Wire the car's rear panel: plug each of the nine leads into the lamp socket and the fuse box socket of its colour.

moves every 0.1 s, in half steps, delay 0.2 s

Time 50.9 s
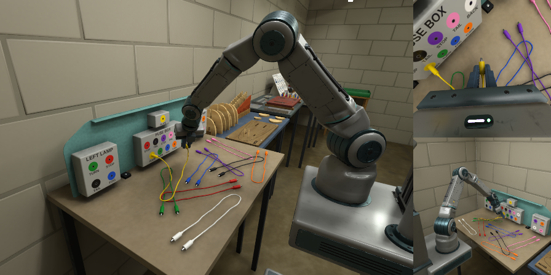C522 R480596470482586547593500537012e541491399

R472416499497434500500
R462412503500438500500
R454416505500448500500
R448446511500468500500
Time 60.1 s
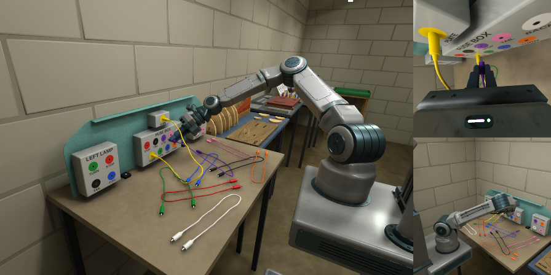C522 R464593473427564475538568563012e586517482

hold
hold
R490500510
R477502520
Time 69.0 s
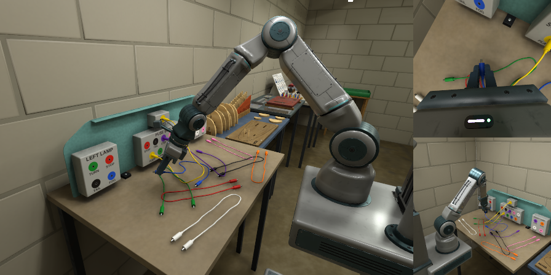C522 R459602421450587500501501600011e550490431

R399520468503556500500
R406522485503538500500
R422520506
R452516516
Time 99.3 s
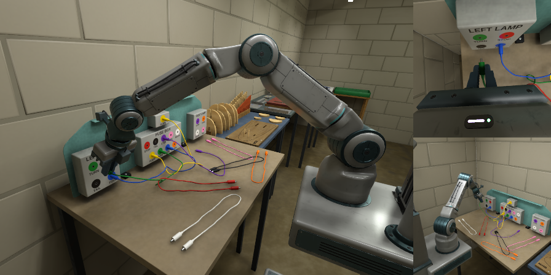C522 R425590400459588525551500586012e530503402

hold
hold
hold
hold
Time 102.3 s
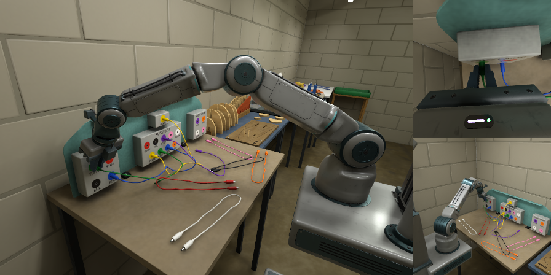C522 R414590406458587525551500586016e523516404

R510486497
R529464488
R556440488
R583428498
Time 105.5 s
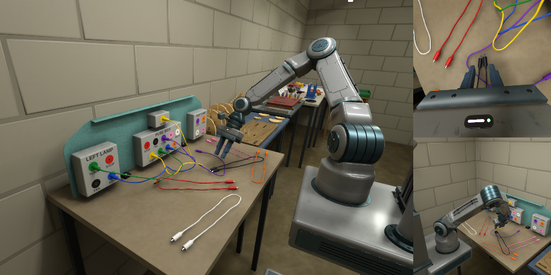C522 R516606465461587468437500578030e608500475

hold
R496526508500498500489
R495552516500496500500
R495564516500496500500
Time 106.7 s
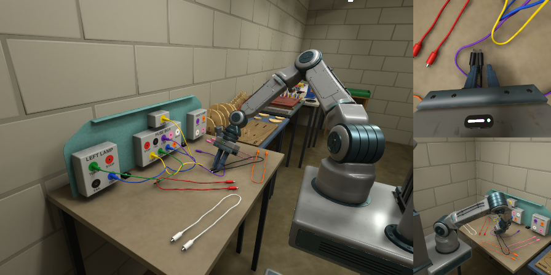C522 R514620465462587467435500576019e600510481

R492504493500500500482
hold
hold
R499504498
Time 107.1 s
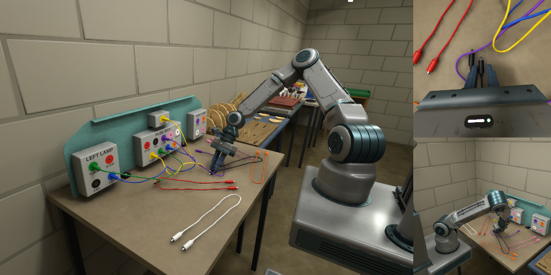C522 R511621463462587468435500576012e597510480

hold
hold
R494472495501508502500
R486438491502520503500
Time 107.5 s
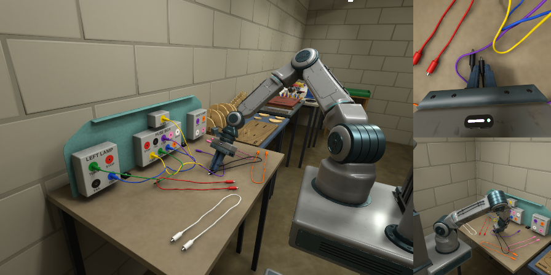C522 R511621463462587468435500576011e597510480

R471408484506540505500
R458402481509558506500
R444414479512564503500
R440432480512560503500
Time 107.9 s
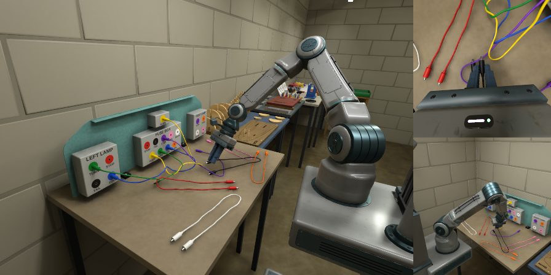C522 R507608461455587478451496587011e597499473

R444450485511552502500
R456464491508542501500
R461474494507534500500
R465480496507530500500
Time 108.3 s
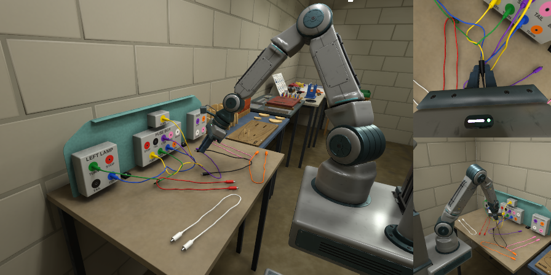C522 R495595457450586504488488599011e583479446

R464482495507530500500e450488413
R462484493507530500500e449496416
R458486497507530500500e444504415
R452490499506532498500
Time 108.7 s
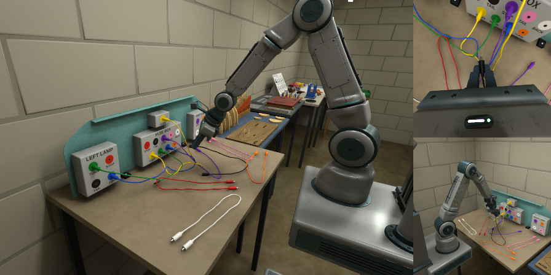C522 R488591456452586518509484598011e572475427

R452490499506532498500
R450492500507532500500
R431502512509536498500
R408516524509542496500e402570443
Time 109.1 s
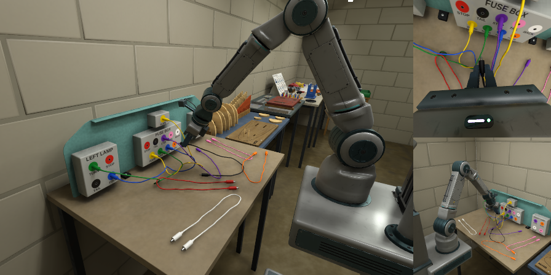C522 R479589456458585531530480594011e560476411

R406526531508532497500e410574477
R426524531e438558507
R462514523e469530516
hold
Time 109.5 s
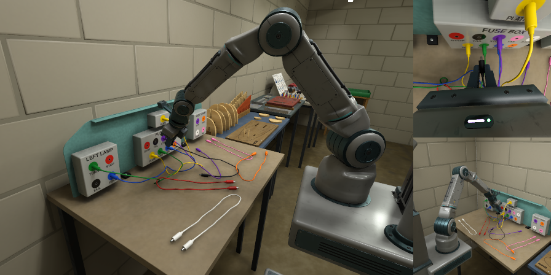C522 R462592460469584544550475583011e544488401

hold
hold
R500500500
hold
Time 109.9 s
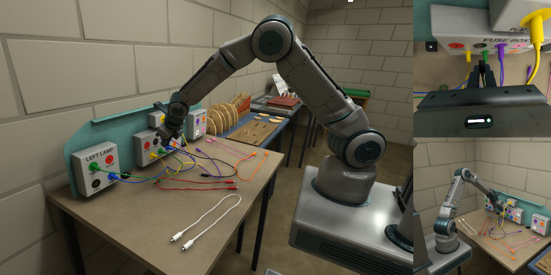C522 R459593462468584544550475583011e540492403

R492500503
R482500509
R474500515
R474500515
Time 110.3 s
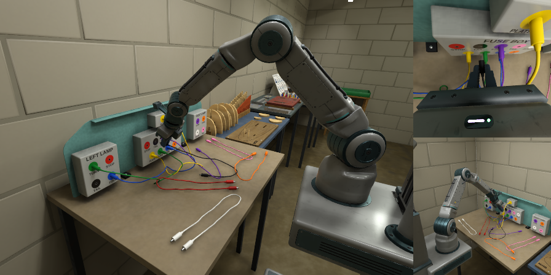C522 R458593463468584544550475583011e540492403

R478500514
R483500510
R484498509
R483498510501498504500
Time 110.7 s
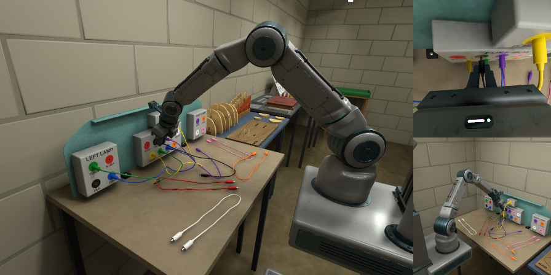C522 R453593466468584544550475583011e537495406

R484498509
R488498507
R491498504
hold
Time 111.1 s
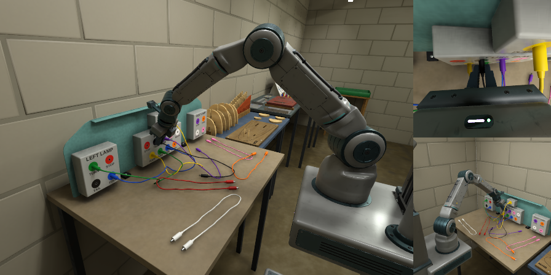C522 R452593467468584544549476583011e536496407

hold
hold
hold
R488498507
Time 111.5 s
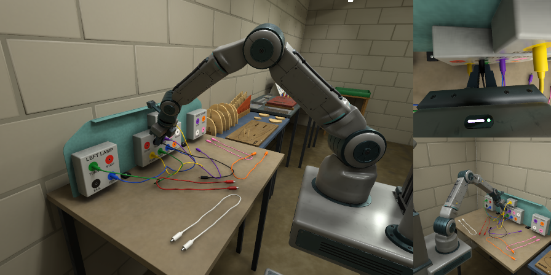C522 R452593467468584544549476583011e536496407

R484498509502500503500
hold
hold
hold
R492498503501498504500
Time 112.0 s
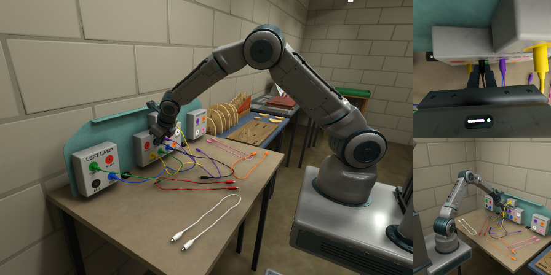C522 R452593467469584544550475583011e536497407

R499500498501498502500
R502500499500500500500
R502500499500500500500
hold
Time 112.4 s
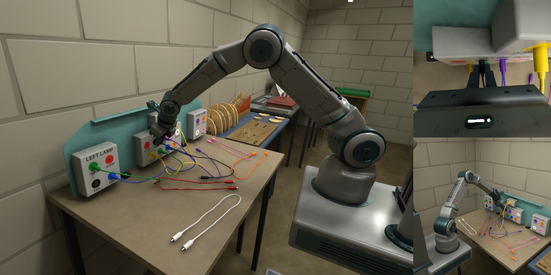C522 R452593467468584544550475583011e536496407

hold
hold
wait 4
R503500498500500500512
hold
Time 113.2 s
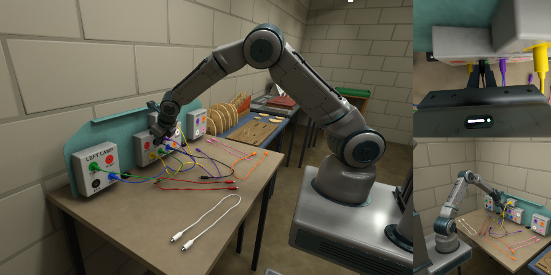C522 R452593467468584544550475583011e536496407

hold
hold
R511490494
R532472479
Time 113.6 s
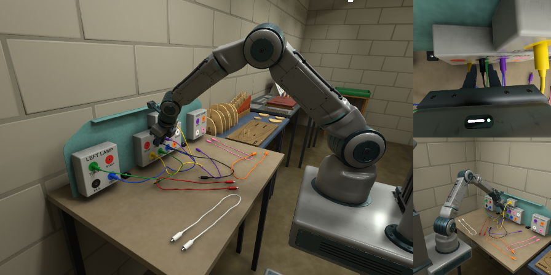C522 R452593466468584544550475583023e536496407

R560464467497488500500
R590472463494466502500
R596488471490452503500
R580498480490452503500
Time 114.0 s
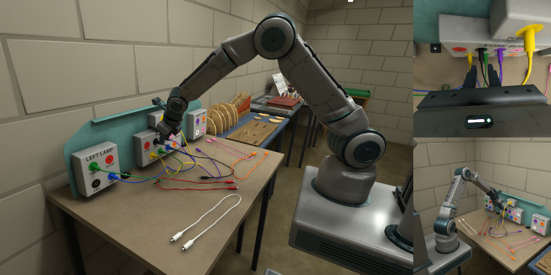C522 R460588461466584541545476586023e542490405

R559502486491458502500e574466582
R550506487491460502507e568480584
R550506490490460500500e567488590
R550506493490460500500e568498594
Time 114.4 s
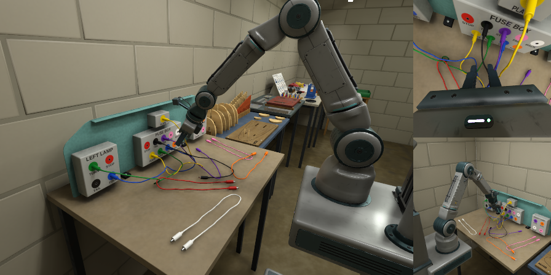C522 R475588457454585524516482597023e559478417

R547508492490460500500e568506594
R548510491490458500500e569514596
R557512490489450498500e574522599
R569514488488444497500e581532604
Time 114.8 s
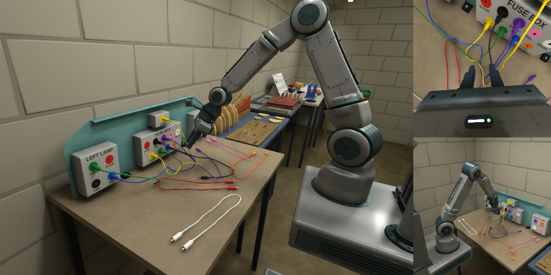C522 R485589455450586505489488599030e573477434

R582522489488438497500e583544605
R592528489486434495500
R583538490489446496500
R564542492495466496500
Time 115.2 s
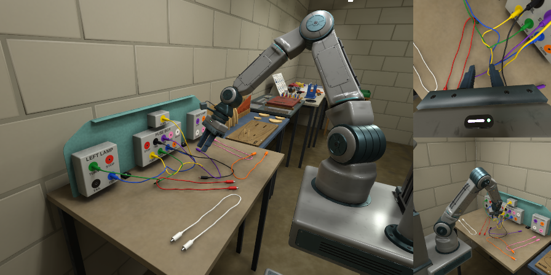C522 R499593453455587480452495588030e589482453

R537534492498484497500
R515516496499494498500
hold
hold
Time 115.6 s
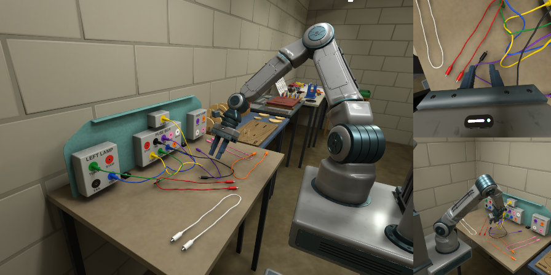C522 R510600451462587467434500575030e597490464

hold
hold
R498500501
hold
R498500501
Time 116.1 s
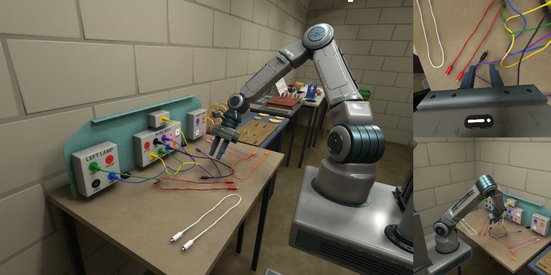C522 R510600451462587467434500575030e597490465

hold
hold
R494510495500514500493
R484520489500530500500
R482524486500540500500
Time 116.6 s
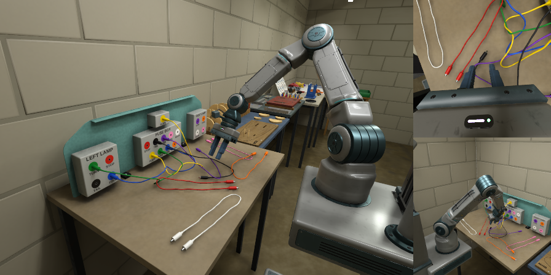C522 R510600452462587467434500575030e597490465

R483522488500540500500
R488520491502540499500
R488520491502540499500
R488520491500540500500
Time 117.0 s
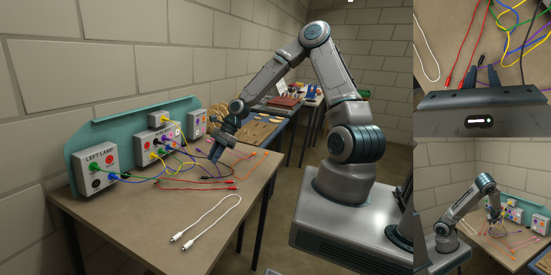C522 R507604449456586477454500589023e592488462

R488522491500538500500
R487528490500538500500
R483534488502534499500
R486544488500522500500
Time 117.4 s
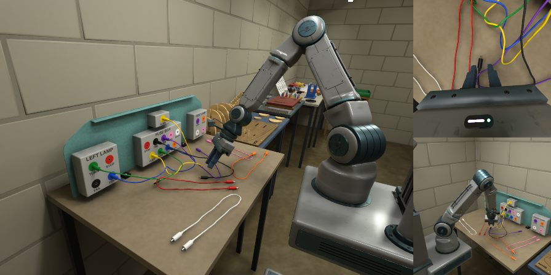C522 R504608448451587489479500598023e583486456

R488548491
R494546495
R496534495
R499518496
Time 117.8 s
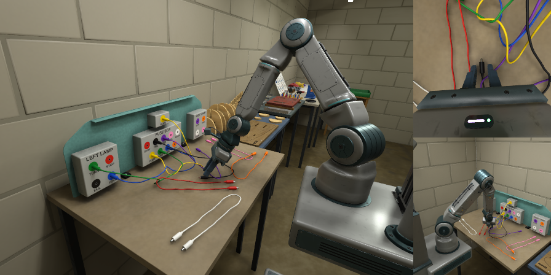C522 R501617445450587497496500600023e573489454

hold
R499504498
hold
R500500500
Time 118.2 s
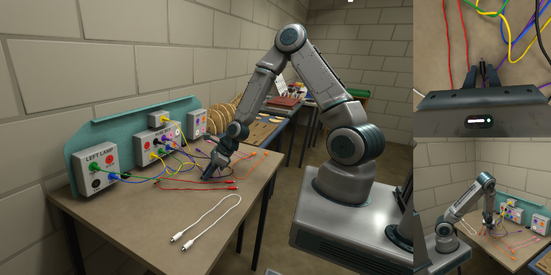C522 R501620445450586498495500600023e570492456

hold
hold
hold
hold
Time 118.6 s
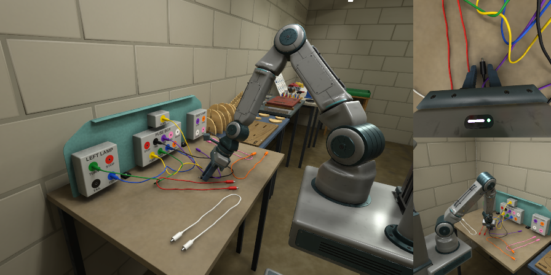C522 R501620445450587497495500600023e570492456

R500500500500500500477
hold
hold
hold
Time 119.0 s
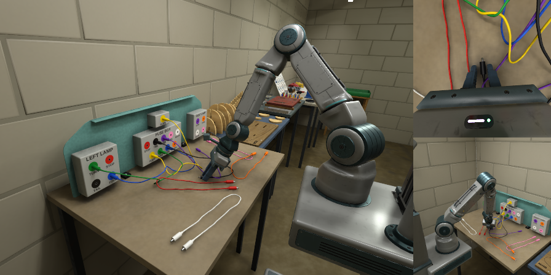C522 R501620445450587497495500600012e570492456

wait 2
R488480484497504500500
R474462465490508500500
R455452436476520501500
R442458419461530502500
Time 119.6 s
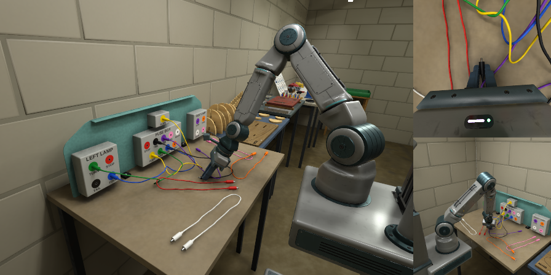C522 R500620444450586497496501600011e570491455

R433466410451538504500
R430474410446540508500
R431482412445542514500
R430484413446542518500
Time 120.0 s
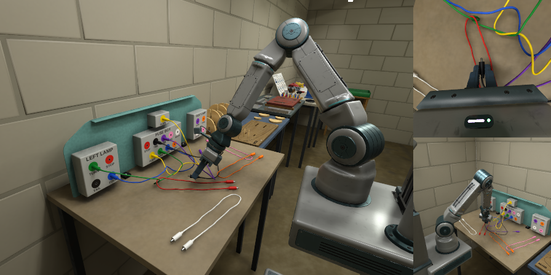C522 R489611430447584487514524596011e568489452

R426484408450540520500e473622588
R424484405457536520500e455626564
R422484403474524512500e431590512
R419486406489510506500e418540461
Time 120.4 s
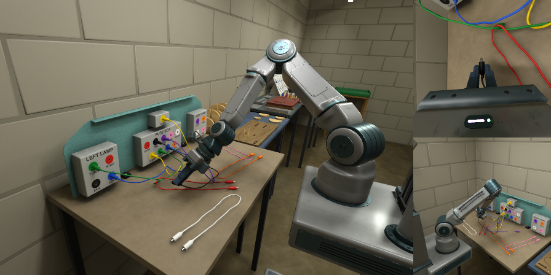C522 R475608412434571476534558574011e564506466

R410486423e420504433
R397490450e429496428
R386492485e440496433
R382496509
